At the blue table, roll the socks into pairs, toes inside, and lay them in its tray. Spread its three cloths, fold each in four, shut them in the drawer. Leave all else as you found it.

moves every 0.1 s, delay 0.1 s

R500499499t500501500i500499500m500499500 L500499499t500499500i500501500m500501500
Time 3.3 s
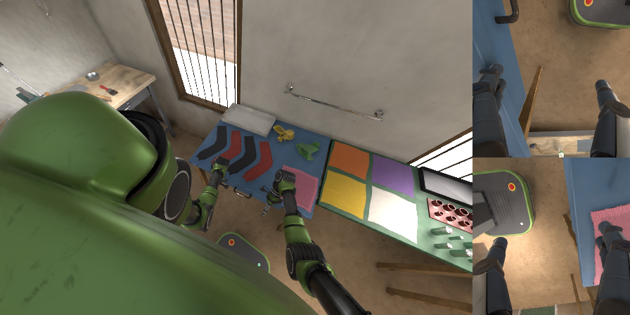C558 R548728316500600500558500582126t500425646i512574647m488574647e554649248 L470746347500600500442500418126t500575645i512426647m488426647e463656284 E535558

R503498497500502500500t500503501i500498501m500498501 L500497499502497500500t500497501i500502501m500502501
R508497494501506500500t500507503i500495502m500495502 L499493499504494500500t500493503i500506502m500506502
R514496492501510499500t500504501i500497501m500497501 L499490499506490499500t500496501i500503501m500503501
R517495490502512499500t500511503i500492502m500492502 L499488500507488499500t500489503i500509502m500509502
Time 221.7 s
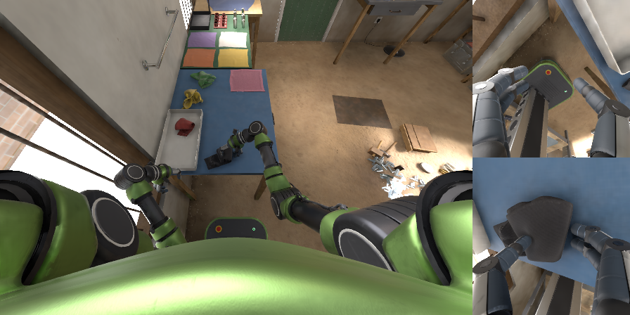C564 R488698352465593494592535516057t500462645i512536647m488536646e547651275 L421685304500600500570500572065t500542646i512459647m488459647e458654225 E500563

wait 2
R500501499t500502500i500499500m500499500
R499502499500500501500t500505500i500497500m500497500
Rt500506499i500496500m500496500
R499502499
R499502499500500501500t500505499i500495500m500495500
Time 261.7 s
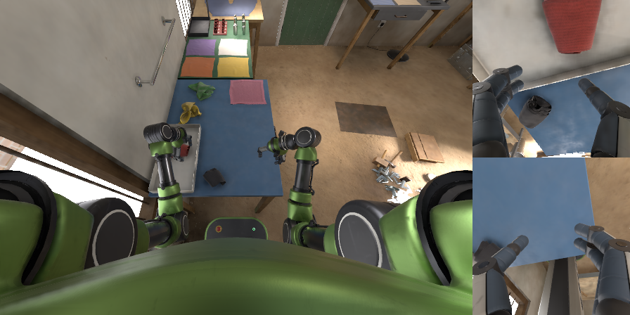C564 R537673333486599504596514475066t500458645i512541647m488541646e554657248 L433678343498600495541505591081t500550646i512451647m488452647e441656252 E500563

L530500474504513498500
L530501474502512498500t500502500m500497500
L530502475500512499500
L530504475500512499500t500502500i500498500m500498500
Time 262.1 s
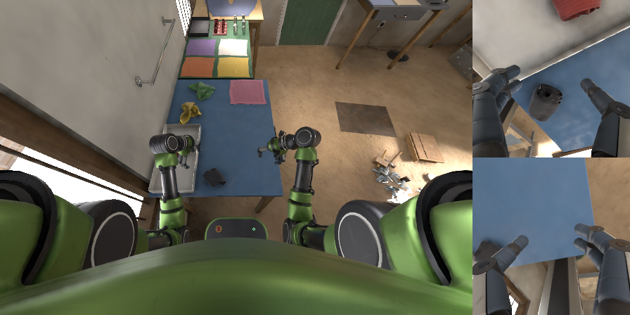C564 R537673333486599504596514475066t500458645i512541647m488541646e554657248 L444678335500600500555500584087t500553646i512448647m488449647e443657241 E500563

L529506476500511500500
L529508476500511500500t500502500i500498500m500498500
L528508478500510500500
L527508479500510499500t500502500i500498500m500498500
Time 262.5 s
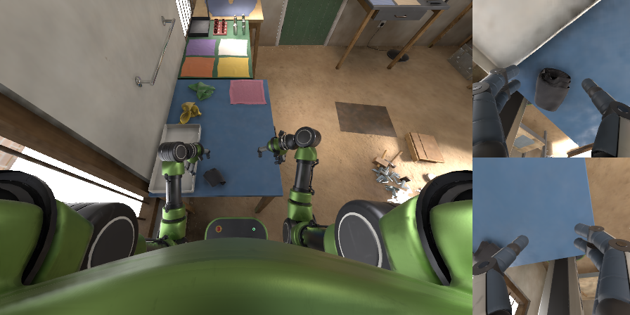C564 R537673333486599504596514475066t500458645i512541647m488541646e553657248 L454680326500600500566500575090t500554646i512447647m488447647e442656233 E500563

L525509481500509499500
L523509482500509499500
L521509484500508500500
L519507486500507500500
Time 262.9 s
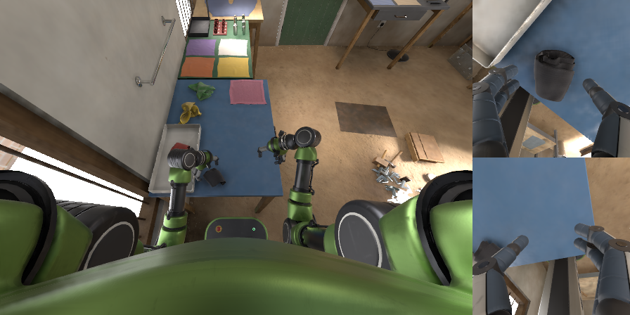C564 R537673333486599504596514475066t500458645i512541647m488541646e553657249 L463683320500600500574500567094t500556646i512445647m488445647e440655227 E500563

L513505490500505500500
hold
hold
hold
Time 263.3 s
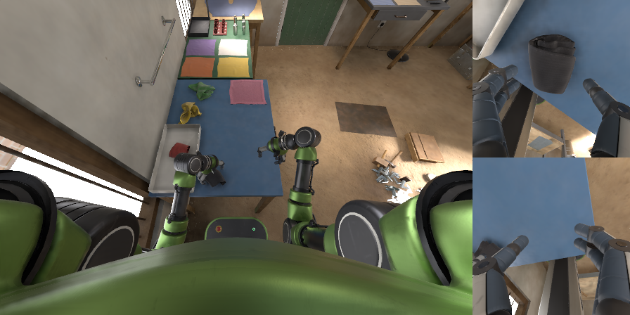C563 R537673333486599504596514475066t500458645i512541647m488541646e553657249 L468685316500600500578500562094t500556646i512445647m488445647e439655224 E500563

hold
L500504500
L500510500
L500515500
L500518500
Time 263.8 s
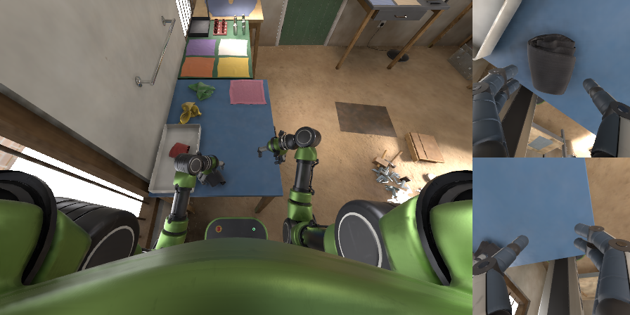C564 R537673333486599504596514475066t500458645i512541647m488541646e553657249 L469687316500600500579500562094t500556646i512445647m488445647e439655224 E500563

L500520499
L500520499
L500520499
L500519500
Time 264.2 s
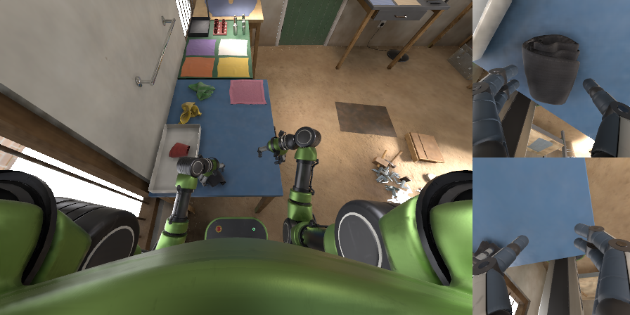C564 R537673333486599504596514475066t500458645i512541647m488541646e553657249 L469694316500600500578500562094t500556646i512445647m488445647e438654222 E500563

L500518500
L499515500
L499510500
hold
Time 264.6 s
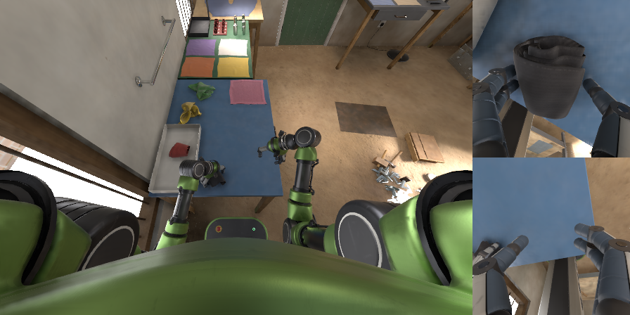C564 R537673333486599504596514475066t500458645i512541647m488541646e553657249 L469700317500600500579500562094t500556646i512445647m488445647e438654221 E500563

L500501499
hold
hold
Lt500492500i500507500m500507500
Lt500489500i500510500m500511500
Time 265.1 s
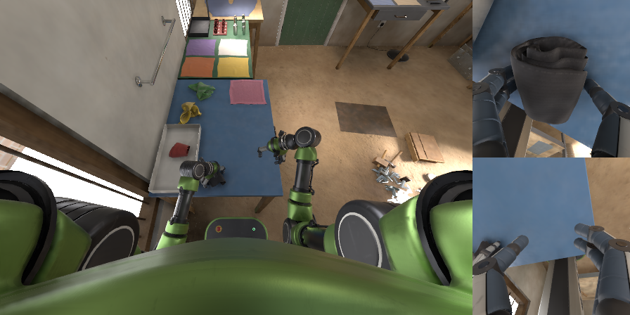C564 R537673333486599504596514475066t500458645i512541647m488541646e553657249 L468701317500600500579500562094t500556646i512445647m488445647e438654221 E500563

Lt500489500i500511500m500511500
Lt500489500i500511500m500511500
Lt500489500i500511500m500511500
Lt500488500i500511500m500512500
